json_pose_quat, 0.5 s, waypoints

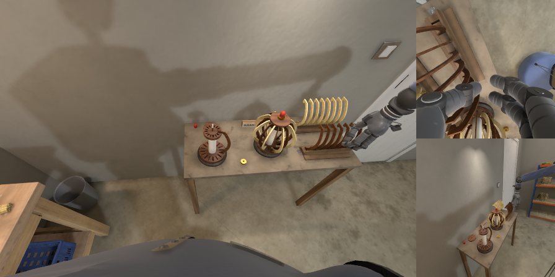R 686 -576 216, -1 20 -98, -97 23 6, 12, tips 0 -18 177, 15 16 178, -15 16 178. Base. Head 8 53. Camera 129 0 869, 60 9 -80, 14 -99 -1
{"arm": {"position": [0.686, -0.576, 0.216], "rotation": [0.056, -0.614, 0.783, 0.081], "gripper": 0.012, "thumb": [0.000, -0.018, 0.177], "index": [0.015, 0.016, 0.178], "middle": [-0.015, 0.016, 0.178]}, "base": [0.000, 0.000, 0.000], "head": [0.136, 0.921]}

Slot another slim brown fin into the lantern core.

{"arm": {"position": [0.740, -0.695, 0.187], "rotation": [0.064, -0.515, 0.852, 0.071]}}
